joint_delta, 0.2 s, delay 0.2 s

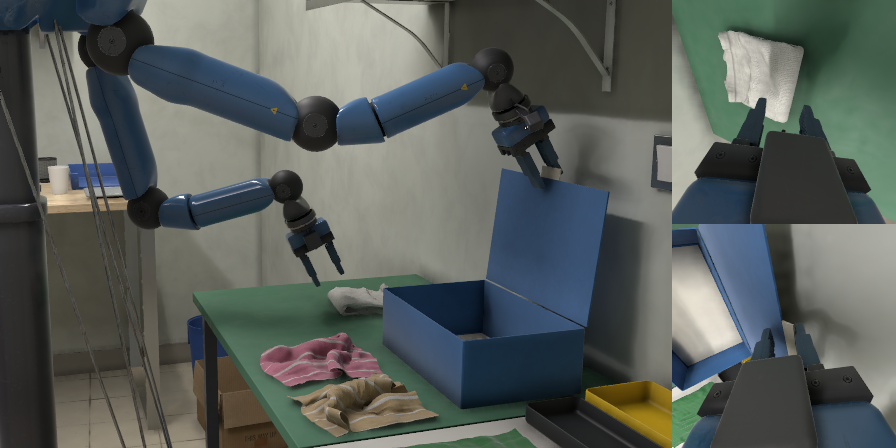R joints 18 62 52 10 -83 -108, 808 -417 1149, 53 1 -85, 85 1 53, 32. L joints -26 8 98 -8 -83 -71, 535 27 880, 42 -5 -91, -90 11 -42, 49. Torso joints 718. Base. Camera -39 -1748 1334, 31 93 -18, 95 -32 0

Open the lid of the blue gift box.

R500501491500508499506 L500500500500500500500 B500500500
